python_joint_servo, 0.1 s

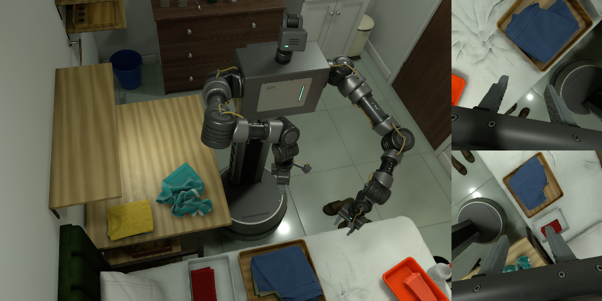R joints 117 17 -104 119 -69 9 -57, 467 -85 1206, 15 9 -98, 93 -35 12, 58. L joints 72 30 -94 76 -61 -10 75, 589 218 922, 12 -17 -98, -84 -54 0, 58. Torso joints 897. Base. Camera 1074 -505 2429, -54 16 -82, 21 98 5
right.servo_j([2.034, 0.289, -1.817, 2.074, -1.207, 0.165, -0.998])
right.gripper.move(0.058)
left.servo_j([1.248, 0.523, -1.636, 1.326, -1.072, -0.168, 1.309])
left.gripper.move(0.058)
torso.move(0.897)
base.move(0.000, 0.000, 0.000)

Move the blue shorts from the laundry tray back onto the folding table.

left.servo_j([1.248, 0.522, -1.636, 1.326, -1.072, -0.169, 1.309])
base.move(0.000, 0.000, -0.002)
